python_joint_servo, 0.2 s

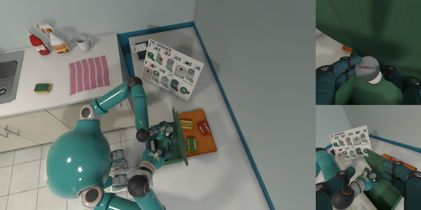R joints 118 56 -6 107 90 -98 129, 477 -79 389, 51 73 -46, 73 -65 -22, 48, tips 0 -33 146, 12 32 146, -12 32 147. L joints 140 48 -84 116 -110 102 12, 543 59 102, 66 25 -71, 20 -97 -15, 31, tips 0 25 145, 12 -20 146, -12 -26 147. Torso joints 320. Base. Camera 443 -308 1164, 5 46 -89, 98 -20 -4
right.servo_j([2.063, 0.972, -0.107, 1.872, 1.563, -1.708, 2.251])
right.gripper.move(0.048)
right.move_thumb(0.000, -0.033, 0.146)
right.move_index(0.012, 0.032, 0.146)
right.move_middle(-0.012, 0.032, 0.147)
left.servo_j([2.443, 0.835, -1.468, 2.017, -1.914, 1.786, 0.214])
left.gripper.move(0.031)
left.move_thumb(0.000, 0.025, 0.145)
left.move_index(0.012, -0.020, 0.146)
left.move_middle(-0.012, -0.026, 0.147)
torso.move(0.320)
base.move(0.000, 0.000, 0.000)

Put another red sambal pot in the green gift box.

right.gripper.move(0.049)
right.move_thumb(0.000, -0.034, 0.146)
right.move_index(0.012, 0.032, 0.147)
right.move_middle(-0.012, 0.033, 0.146)
left.servo_j([2.438, 0.837, -1.468, 2.021, -1.919, 1.782, 0.215])
left.gripper.move(0.016)
left.move_thumb(0.000, 0.020, 0.144)
left.move_middle(-0.012, -0.019, 0.145)
